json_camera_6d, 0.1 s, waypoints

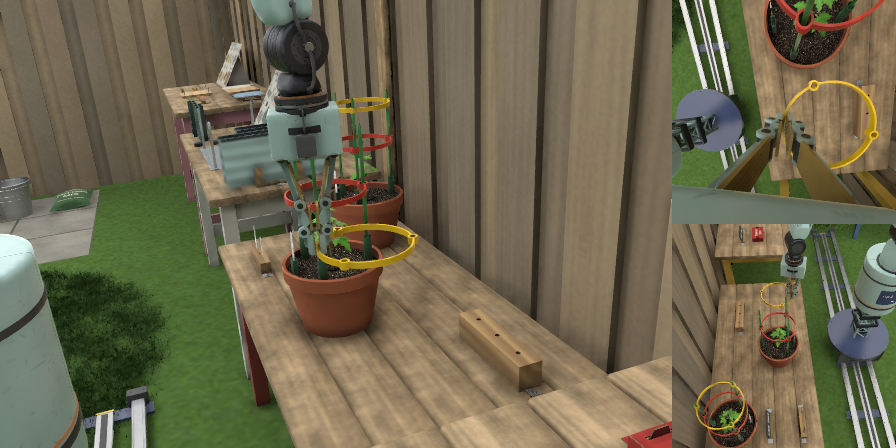R -35 30 1075, 9 93 35, 99 -11 3, 5. Base. Camera 699, -8 -93 -35
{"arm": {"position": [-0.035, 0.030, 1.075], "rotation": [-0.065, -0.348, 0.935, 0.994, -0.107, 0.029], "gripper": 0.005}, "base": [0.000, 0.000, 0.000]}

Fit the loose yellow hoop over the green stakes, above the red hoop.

{"arm": {"position": [-0.040, -0.023, 1.055], "rotation": [-0.116, -0.333, 0.936, 0.990, -0.118, 0.081], "gripper": 0.000}, "base": [0.000, 0.000, 0.000]}
